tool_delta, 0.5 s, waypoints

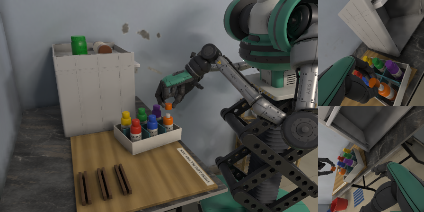R 140 346 1055, 12 20 -97, -93 37 -4, 96, tips 15 -12 123, 21 106 124, 4 106 125, -13 107 122, -28 104 102. L 36 302 791, -14 99 4, 99 14 -9, 18, tips 14 -29 124, 24 -63 125, 6 -63 125, -10 -43 56, -22 -42 51. Base. Camera 1146, 0 37 93, 100 -1 0

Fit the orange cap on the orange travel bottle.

Rt500500500 L498501520499500500485t501487497i499507498m500506498r500500500l500500500 B500500500
